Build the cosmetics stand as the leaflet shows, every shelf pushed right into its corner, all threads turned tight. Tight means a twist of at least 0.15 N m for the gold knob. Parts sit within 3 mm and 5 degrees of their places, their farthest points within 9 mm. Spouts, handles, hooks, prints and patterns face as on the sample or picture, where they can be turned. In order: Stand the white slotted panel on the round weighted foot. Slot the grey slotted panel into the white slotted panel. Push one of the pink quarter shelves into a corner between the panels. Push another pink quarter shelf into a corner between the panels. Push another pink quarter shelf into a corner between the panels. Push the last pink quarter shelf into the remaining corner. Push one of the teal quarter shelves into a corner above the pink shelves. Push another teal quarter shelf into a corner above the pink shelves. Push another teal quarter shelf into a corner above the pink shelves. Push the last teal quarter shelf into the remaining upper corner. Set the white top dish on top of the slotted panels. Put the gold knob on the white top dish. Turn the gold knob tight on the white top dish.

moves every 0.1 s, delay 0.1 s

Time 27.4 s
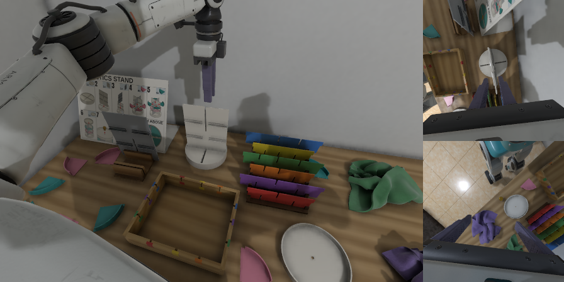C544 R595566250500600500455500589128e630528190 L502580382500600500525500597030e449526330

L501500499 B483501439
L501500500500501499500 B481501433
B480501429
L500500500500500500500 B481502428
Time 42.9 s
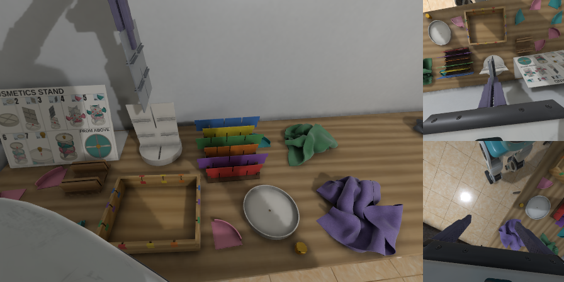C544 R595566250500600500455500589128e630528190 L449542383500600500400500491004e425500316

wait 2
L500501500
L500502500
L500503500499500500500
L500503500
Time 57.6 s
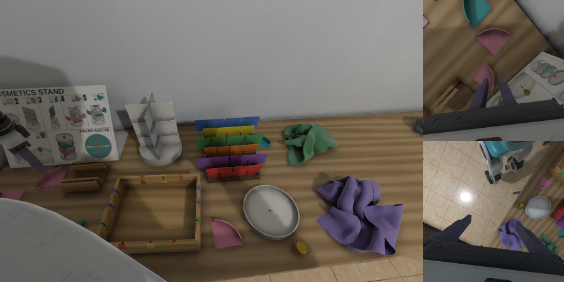C544 R595566250500600500455500589128e630528190 L347635355500600500415500553030e378544291

hold
L501504500
L501509501
L500515501
L500519500
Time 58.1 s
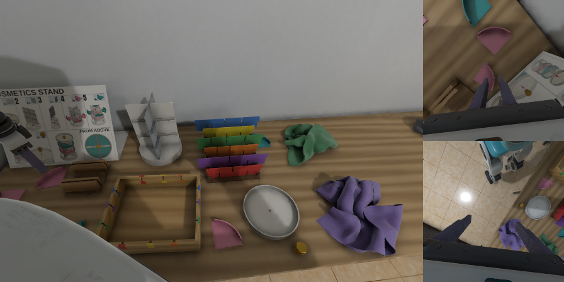C544 R595566250500600500455500589128e630528190 L347637355500600500415500552030e379544292

L499516500
L499511500
hold
L500501500
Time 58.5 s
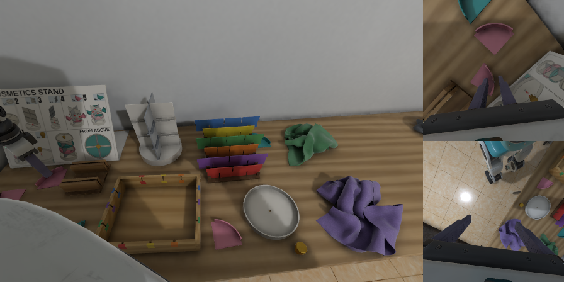C544 R595566250500600500455500589128e630528190 L347644355500600500415500552030e383543297

L500500500
L500500500500500500470
hold
hold
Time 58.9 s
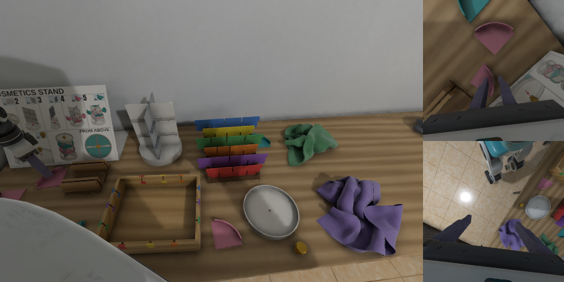C544 R595566250500600500455500589128e630528190 L347644355500600500415500552026e383543298

hold
hold
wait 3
L500495500
L501489499500502500500
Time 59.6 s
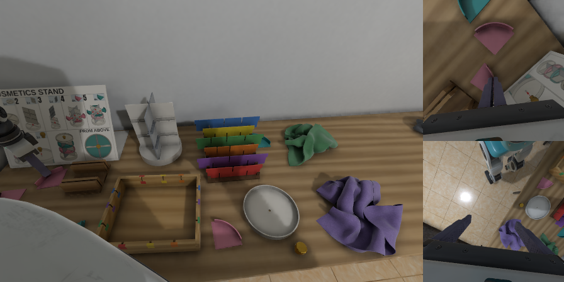C544 R595566250500600500455500589128e630528190 L347644355500600500415500553004e383543298

L505480498500505499500
L509472496500509499500e484505471
L518467490499514500500e482506464
L527466485499518500500
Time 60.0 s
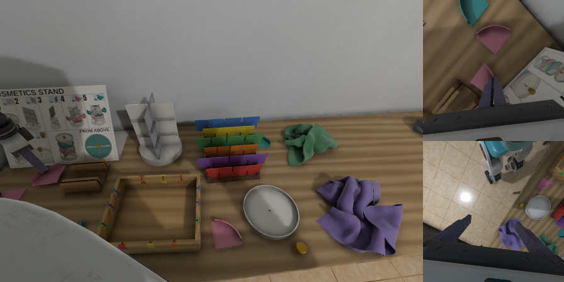C544 R595566250500600500455500589128e630528190 L349636354501600500419500559004e377545289

L536470483500521501500
L544481484500521500500
L548491484499521499500e496505481
L550496485498521499500e497503485
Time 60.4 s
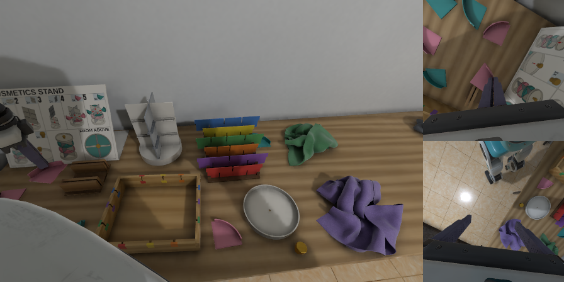C544 R595566250500600500455500589128e630528191 L364623348499600501439499580004e372546273

L551497486499520499500e498501490
L551497485499520499500e499502494
L551496485499521499500e500499499
L550497484498521499500e500500501
